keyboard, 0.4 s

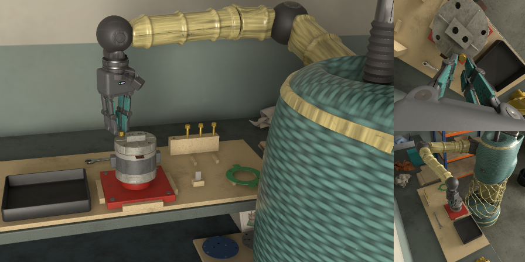R -189 461 1135, -1 100 1, -77 0 -63, 19. Base. Camera 642, 1 38 92, 100 -3 0

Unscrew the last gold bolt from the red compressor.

> d16 w5 e44
